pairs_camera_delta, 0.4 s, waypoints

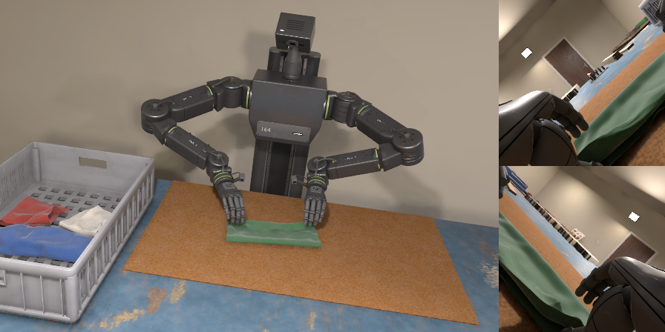R -37 159 1519, 11 99 -9, 37 -12 -92, 39, tips 13 13 105, 18 65 106, 3 64 105, -11 65 103, -24 65 92. L 177 170 1547, -18 98 -12, 9 14 99, 39, tips 12 -13 105, 18 -65 105, 4 -64 105, -11 -65 103, -23 -65 92. Base. Camera 807, 10 -90 -41

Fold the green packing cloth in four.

R: position x=-1 y=-12 z=+1 grip=+2 thumb thumb_x=+0 thumb_y=-1 thumb_z=+0 index index_x=+0 index_y=+1 index_z=+0 middle middle_x=+0 middle_y=+1 middle_z=+0 ring ring_x=+1 ring_y=+0 ring_z=-1 little little_x=+1 little_y=+2 little_z=+0 | L: position x=+3 y=-12 z=+2 rotation rx=-0.1 ry=+0.0 rz=+0.1 grip=+1 thumb thumb_x=+0 thumb_y=+0 thumb_z=+0 index index_x=+0 index_y=-2 index_z=+0 middle middle_x=+0 middle_y=-2 middle_z=+0 ring ring_x=+0 ring_y=-1 ring_z=+0 little little_x=+0 little_y=-2 little_z=-1
